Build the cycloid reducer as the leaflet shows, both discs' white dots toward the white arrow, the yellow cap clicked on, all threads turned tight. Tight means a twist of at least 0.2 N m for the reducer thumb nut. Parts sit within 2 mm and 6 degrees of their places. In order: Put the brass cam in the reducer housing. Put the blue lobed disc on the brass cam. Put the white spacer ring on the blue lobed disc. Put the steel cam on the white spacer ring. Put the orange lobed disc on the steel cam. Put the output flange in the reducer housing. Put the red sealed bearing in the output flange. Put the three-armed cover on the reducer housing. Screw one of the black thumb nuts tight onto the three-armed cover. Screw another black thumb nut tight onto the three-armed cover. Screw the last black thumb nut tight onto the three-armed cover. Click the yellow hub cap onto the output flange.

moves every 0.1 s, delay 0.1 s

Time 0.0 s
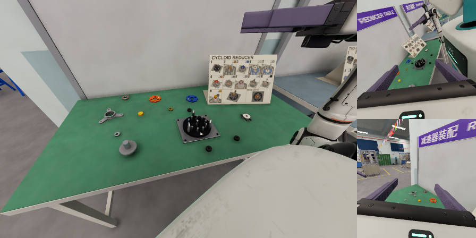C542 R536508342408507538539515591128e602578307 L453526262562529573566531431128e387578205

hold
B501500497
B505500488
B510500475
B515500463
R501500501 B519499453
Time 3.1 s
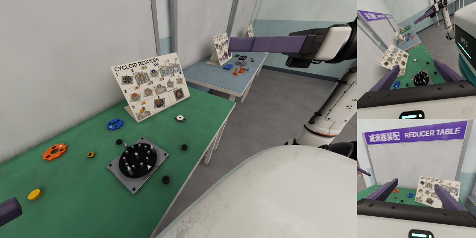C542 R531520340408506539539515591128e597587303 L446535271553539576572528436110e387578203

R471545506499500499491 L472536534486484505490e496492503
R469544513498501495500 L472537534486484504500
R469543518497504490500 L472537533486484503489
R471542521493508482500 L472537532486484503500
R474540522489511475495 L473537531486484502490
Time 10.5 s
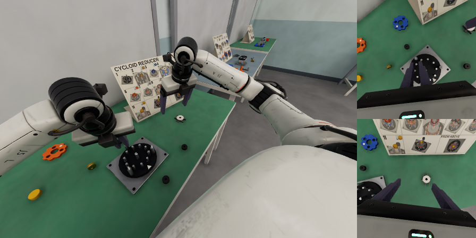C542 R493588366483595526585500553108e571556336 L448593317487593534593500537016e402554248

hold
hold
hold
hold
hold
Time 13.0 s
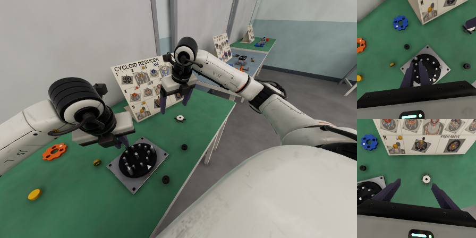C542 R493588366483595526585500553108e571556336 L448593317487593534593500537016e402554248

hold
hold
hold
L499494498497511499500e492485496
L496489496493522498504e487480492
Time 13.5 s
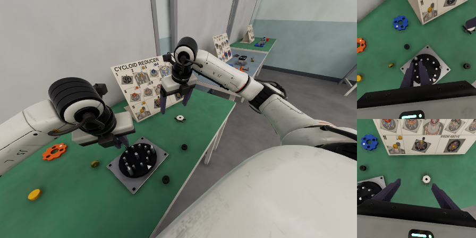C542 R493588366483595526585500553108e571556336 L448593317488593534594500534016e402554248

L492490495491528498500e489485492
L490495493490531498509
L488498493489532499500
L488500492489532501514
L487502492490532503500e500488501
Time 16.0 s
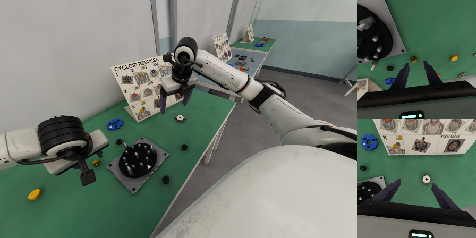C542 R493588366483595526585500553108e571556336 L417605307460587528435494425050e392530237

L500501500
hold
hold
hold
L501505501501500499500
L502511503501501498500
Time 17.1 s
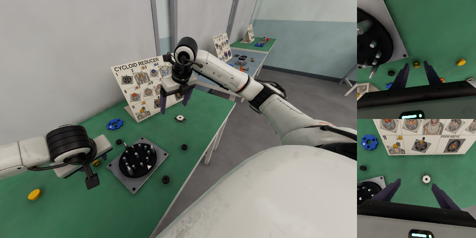C542 R493588366483595526585500553108e571556336 L418613309464588530432497426050e391535237

L500507500
L500504500
hold
hold
L500499500500500500466
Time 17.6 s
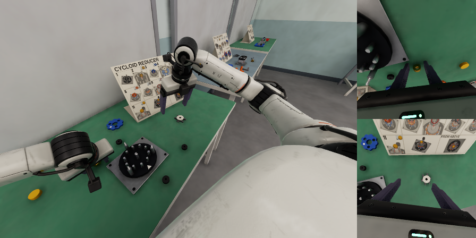C542 R493588366483595526585500553108e571556336 L418616309464588530432498427050e391537237

hold
hold
hold
hold
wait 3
L500493499498496498500
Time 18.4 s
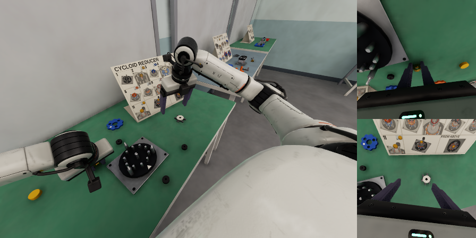C542 R493588366483595526585500553108e571556336 L418616309464588530432498427026e391537237

L500486499495491495500
L501488499493485490500
L501494499491479485500
L501497501491477483500
L502497503492477482500
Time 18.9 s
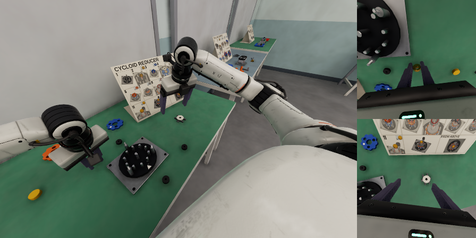C542 R493588366483595526585500553108e571556336 L418611308476596511454498411026e393536239

L502498504494476481500
L502499505496476481500
L502499506498476481500
L502499507499476480500
L501500508501476480500
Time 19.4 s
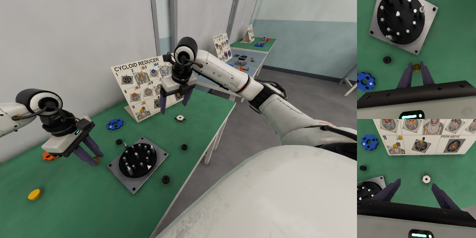C542 R493588366483595526585500553108e571556336 L420610311511599498497499400026e393541240

L501500509503476481500
L501500510505477481500
L501500511507477481500
L500500512509476482500
L499499512510476483500
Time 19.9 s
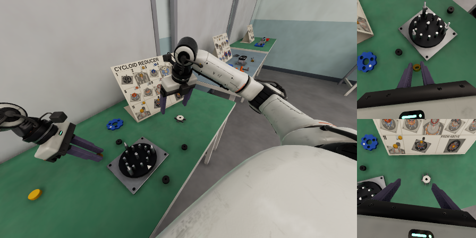C542 R493588366483595526585500553108e571556336 L420610317543588519541500409026e387550230

L499500512511476483500
L498501512513476484500
L497501512515476485500
L496501511516477487500
L495503510516477489500e498516466
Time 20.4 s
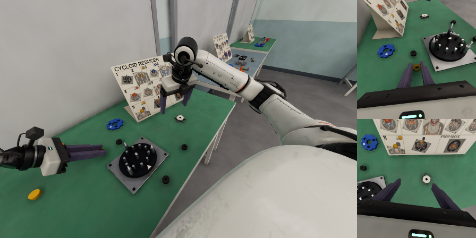C542 R493588366483595526585500553108e571556336 L419611323548565559578500437026e382562210

L495505509515479491500
L498508505510487494500
L500509501
L500507500
hold
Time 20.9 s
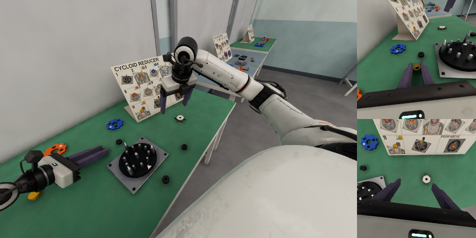C542 R493588366483595526585500553108e571556336 L418614326537547580591500458026e382569199

L500502500
L500501500500500500511
hold
hold
hold
hold
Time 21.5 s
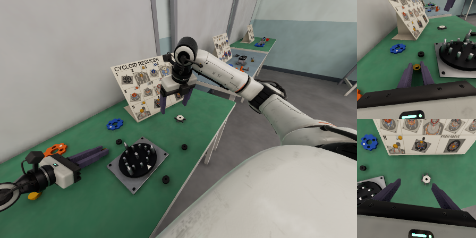C542 R493588366483595526585500553108e571556336 L418615326537547580591500458030e382570199

hold
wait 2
L499493500496496502500e495486503
L499486500492492503506e494481506
L498486500487488504500e498490510
L496491500483483505500e502498519
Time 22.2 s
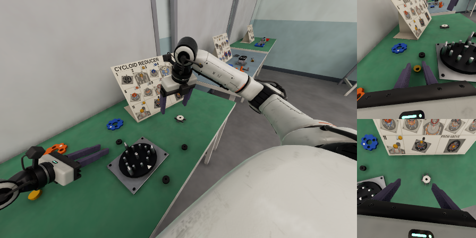C542 R493588366483595526585500553108e571556336 L417612326531553579593500463037e381565200

L494492500481479505512
L496491500478477503500
L498492501476476502500
L501497502476476500500
L504502501478478498500
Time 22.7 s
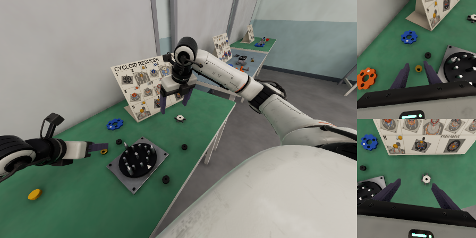C542 R493588366483595526585500553108e571556336 L416607326500580559600499501049e384560218

L504507499483484498500
L502509498490491499500
L500508499496496499500
hold
L500502500
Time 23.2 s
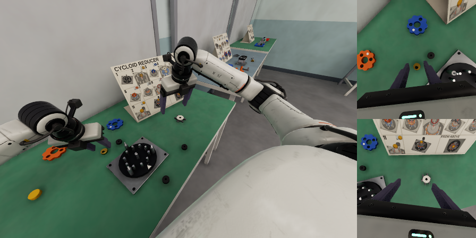C542 R493588366483595526585500553108e571556336 L417610326490593535597500526049e391556235

hold
hold
hold
L501505499
L501509499
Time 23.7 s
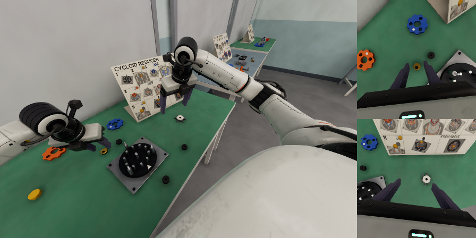C542 R493588366483595526585500553108e571556336 L417611326491593535597500526049e391557234

L500511499
L500510500
L500509500
L500507500
hold
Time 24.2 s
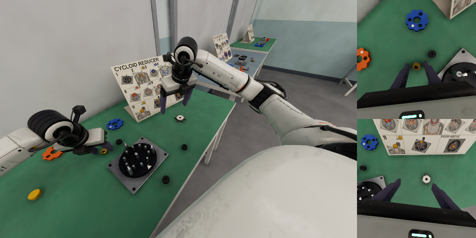C542 R493588366483595526585500553108e571556336 L417616326491593535597500526049e392559234

hold
L500500500500500500466
hold
hold
hold
hold
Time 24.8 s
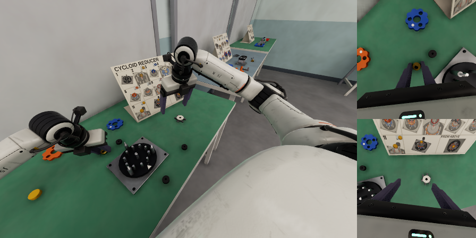C542 R493588366483595526585500553108e571556336 L417617326491593535597500526027e392559234

hold
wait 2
L501489500500501500500
L503477499500503500500
L510470498500505501500
L519467496499507500500
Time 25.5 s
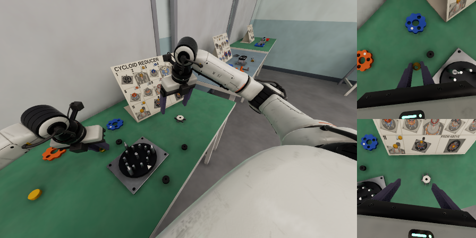C542 R493588366483595526585500553108e571556336 L418610325491593536597500523027e391557234

L531468493499509500500
L541472491500511500500
L548479489500511500500
L552485488499511500500
L549492488500511500500
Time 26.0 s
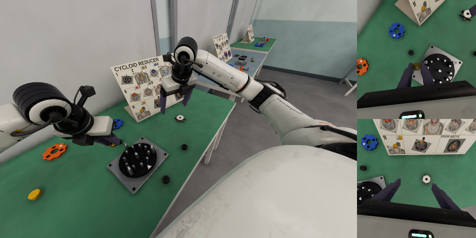C542 R493588366483595526585500553108e571556336 L439596321498593536600501505027e393551239

L544499489500509499500
L535506492499507499500
L525510494499505500500
L513512497500503500500
L504512499
